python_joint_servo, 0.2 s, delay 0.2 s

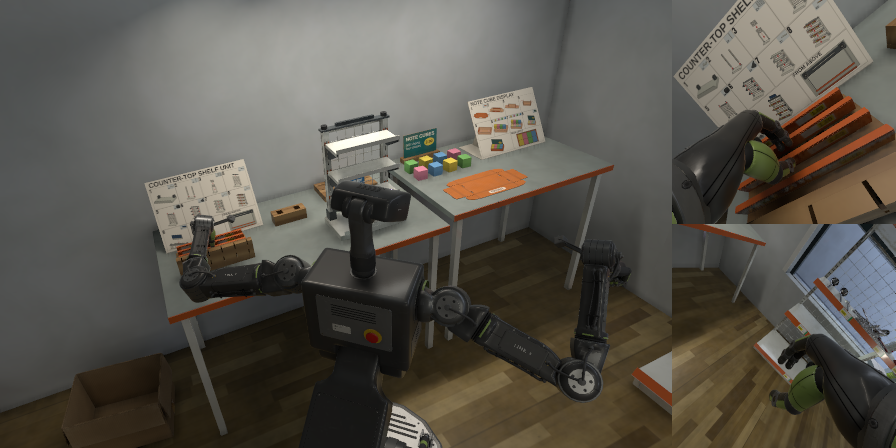R joints 143 113 -97 114 68 -99 21, 289 -580 938, 7 -5 -100, 86 -50 8, 42, tips 15 18 124, 24 75 125, 6 75 125, -10 40 66, -21 39 59. L joints 131 109 -119 79 59 -54 23, 339 762 800, 13 12 -98, -69 -71 -18, 16, tips 15 -31 124, 24 -62 125, 7 -62 125, -10 -40 66, -22 -39 60. Torso joints 240. Base. Camera -837 -321 1798, 77 35 -53, 37 -93 -7
right.servo_j([2.489, 1.977, -1.687, 1.995, 1.179, -1.726, 0.371])
right.gripper.move(0.042)
right.move_thumb(0.015, 0.018, 0.124)
right.move_index(0.024, 0.075, 0.125)
right.move_middle(0.006, 0.075, 0.125)
right.move_ring(-0.010, 0.040, 0.066)
right.move_little(-0.021, 0.039, 0.059)
left.servo_j([2.292, 1.894, -2.072, 1.383, 1.035, -0.939, 0.404])
left.gripper.move(0.016)
left.move_thumb(0.015, -0.031, 0.124)
left.move_index(0.024, -0.062, 0.125)
left.move_middle(0.007, -0.062, 0.125)
left.move_ring(-0.010, -0.040, 0.066)
left.move_little(-0.022, -0.039, 0.060)
torso.move(0.240)
base.move(0.000, 0.000, 0.000)

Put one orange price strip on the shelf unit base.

right.move_middle(0.006, 0.076, 0.125)
right.move_little(-0.021, 0.040, 0.059)
left.servo_j([2.284, 1.888, -2.106, 1.377, 1.033, -0.902, 0.422])
left.move_middle(0.006, -0.062, 0.126)
left.move_ring(-0.010, -0.040, 0.067)
left.move_little(-0.021, -0.038, 0.059)
